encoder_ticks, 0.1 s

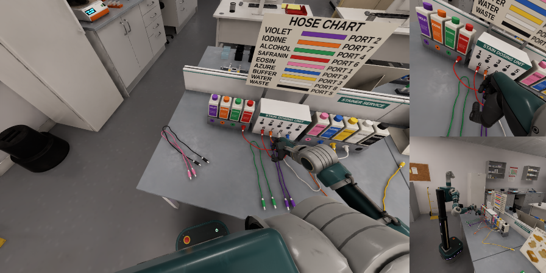R joints -49 45 32 126 39 -51 47, 335 -391 925, 11 24 -97, 86 -50 -2, 13, tips 17 27 106, 17 66 107, 6 43 74, -10 40 66, -21 39 59. Torso joints 805. Base. Head -15 56. Camera 118 -24 1514, 54 -14 -83, -26 -97 0
1490,2564,2411,3480,2489,1470,2586,13,17,27,106,17,66,107,6,43,74,-10,40,66,-21,39,59,805,0,0,2048,1877,2686

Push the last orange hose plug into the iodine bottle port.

1354,2606,2508,3396,2809,1613,2237,13,17,27,107,17,66,107,6,44,73,-10,40,66,-21,39,59,803,0,0,2048,1877,2686
